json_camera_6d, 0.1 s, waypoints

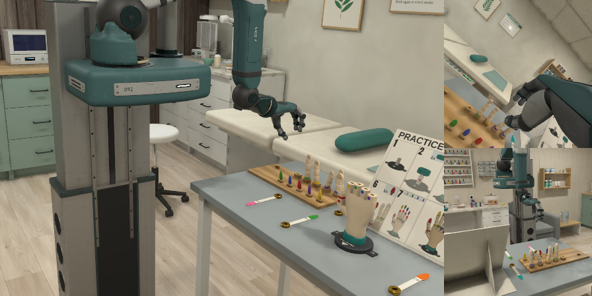R 216 -52 1386, 35 78 52, 76 -56 32, 36, tips 15 21 124, 21 72 125, 4 72 126. Base. Camera 587, 5 -95 -31
{"arm": {"position": [0.216, -0.052, 1.386], "rotation": [-0.543, -0.285, 0.790, 0.764, -0.559, 0.323], "gripper": 0.036, "thumb": [0.015, 0.021, 0.124], "index": [0.021, 0.072, 0.125], "middle": [0.004, 0.072, 0.126]}, "base": [0.000, 0.000, 0.000]}

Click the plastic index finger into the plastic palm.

{"arm": {"position": [0.255, -0.040, 1.421], "rotation": [-0.542, -0.282, 0.791, 0.813, -0.415, 0.409], "gripper": 0.037, "thumb": [0.015, 0.021, 0.124], "index": [0.021, 0.072, 0.125], "middle": [0.004, 0.073, 0.126]}, "base": [-0.001, 0.000, 0.000]}
